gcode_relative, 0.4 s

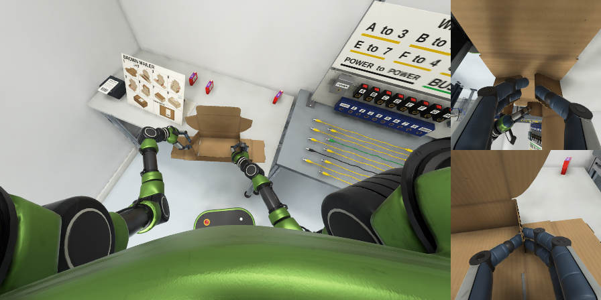R 513 -128 821, 84 -18 -52, -20 -98 2, 0, tips 0 -12 143, 12 2 144, -12 2 147. L 539 164 831, -13 -60 -79, 98 -21 0, 15, tips 0 23 142, 12 -4 143, -12 -14 146. Base. Camera 90 -4 1678, 42 -4 -91, -8 -100 0

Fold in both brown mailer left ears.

T2 G91 G1 X-0.2 Y-2.9 Z-0.5 A0.0 B0.0 C0.0 S42.6
T2 M100 (thumb) 0.0 -1.5 0.3
T2 M100 (index) 0.0 -10.5 2.3
T2 M100 (middle) 0.0 -2.6 0.5
